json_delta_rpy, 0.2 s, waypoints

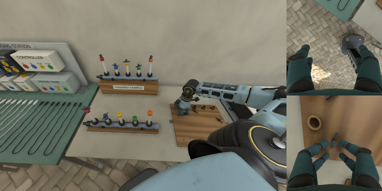R 327 -440 829, 0 0 -100, -93 36 0, 26, tips 19 -21 131, 19 21 131, -19 20 131, -19 -21 131. L 328 375 1068, 0 0 -100, 0 -100 0, 112, tips 19 66 131, 19 -66 131, -19 -66 131, -19 66 131. Base. Head -29 47. Camera 121 -39 1390, 59 -34 -73, -49 -87 0

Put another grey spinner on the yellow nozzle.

{"right": {"position": {"x": 0.0, "y": 0.3, "z": -2.5}, "rotation": {"roll": 0.0, "pitch": -0.1, "yaw": 0.0}, "grip": 0.24, "index": {"index_x": 0.0, "index_y": 0.1, "index_z": -0.1}, "middle": {"middle_x": 0.0, "middle_y": 0.3, "middle_z": 0.1}, "ring": {"ring_x": 0.0, "ring_y": 0.6, "ring_z": -0.1}}, "left": {"position": {"x": 0.1, "y": 0.0, "z": 0.0}}, "base": {"forward": 0.0, "left": 0.2, "turn_left": 0.0}, "head": {"pan": 0.1, "tilt": 0.0}}
